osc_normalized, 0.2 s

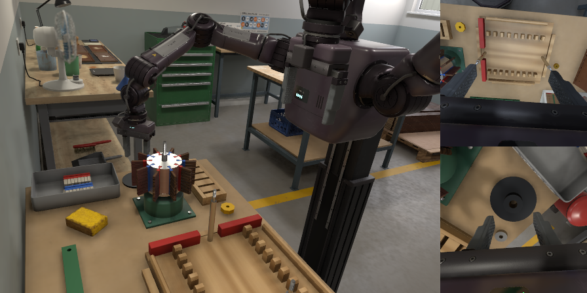R 573 -278 97, -1 1 -100, 72 -70 -1, 58. L 375 237 424, 0 0 -100, 0 100 0, 110. Base. Camera 812 688 609, -45 -79 -43, -89 46 9

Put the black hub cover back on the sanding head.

[-0.002, 0.003, -0.213, -0.007, 0.003, -0.007, -0.05, 0.000, 0.000, 0.000, 0.000, 0.000, 0.000, -1.00, 0.000, 0.000, 0.000]
